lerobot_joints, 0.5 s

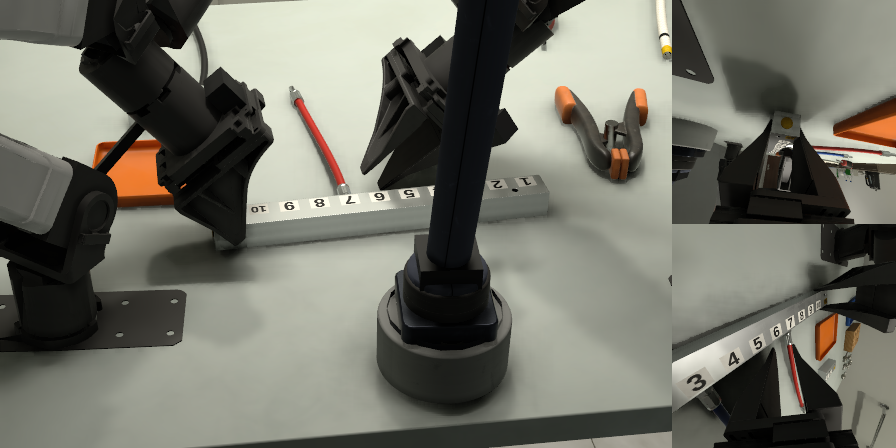R joints 44 9 134 2 52 48, 214 32 35, -10 76 -65, -11 64 76, 22. L joints 33 -45 160 38 62 -42, 165 166 17, 8 -62 -78, 99 13 0, 30. Camera -638 103 578, 82 -3 -58, -4 -100 -1
{"right_j1.pos": 44.3, "right_j2.pos": 9.0, "right_j3.pos": 134.0, "right_j4.pos": 1.6, "right_j5.pos": 52.5, "right_j6.pos": 48.0, "right_grip.pos": 29, "left_j1.pos": 33.4, "left_j2.pos": -45.4, "left_j3.pos": 159.8, "left_j4.pos": 38.0, "left_j5.pos": 62.0, "left_j6.pos": -42.3, "left_grip.pos": 40}

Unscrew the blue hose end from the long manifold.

{"right_j1.pos": 53.4, "right_j2.pos": 16.3, "right_j3.pos": 101.2, "right_j4.pos": 58.9, "right_j5.pos": 86.7, "right_j6.pos": 44.9, "right_grip.pos": 29, "left_j1.pos": 33.4, "left_j2.pos": -45.4, "left_j3.pos": 159.8, "left_j4.pos": 38.0, "left_j5.pos": 62.0, "left_j6.pos": -42.3, "left_grip.pos": 26}
